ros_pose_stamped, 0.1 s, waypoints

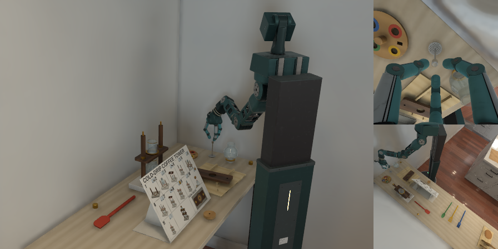R 628 -13 128, 0 0 -100, -66 -75 0, 29, tips 0 -23 153, 20 12 152, -20 11 153. Base. Camera -1493 1046 1094, 86 -36 -35, -37 -93 3
pose: {position: {x: 0.6275, y: -0.0130, z: 0.1280}, orientation: {x: -0.935, y: 0.356, z: 0.001, w: 0.001}}
gripper: {position: 0.0294}
thumb: {thumb_x: 0.0000, thumb_y: -0.0227, thumb_z: 0.1527}
index: {index_x: 0.0203, index_y: 0.0117, index_z: 0.1522}
middle: {middle_x: -0.0198, middle_y: 0.0114, middle_z: 0.1527}
base: {forward: 0.0000, left: 0.0000, turn_left: 0.000}

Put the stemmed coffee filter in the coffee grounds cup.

pose: {position: {x: 0.6271, y: -0.0114, z: 0.1070}, orientation: {x: -0.935, y: 0.356, z: 0.000, w: 0.002}}
gripper: {position: 0.0198}
thumb: {thumb_x: 0.0000, thumb_y: -0.0206, thumb_z: 0.1527}
index: {index_x: 0.0167, index_y: 0.0091, index_z: 0.1512}
middle: {middle_x: -0.0156, middle_y: 0.0088, middle_z: 0.1516}
base: {forward: 0.0003, left: 0.0000, turn_left: 0.000}
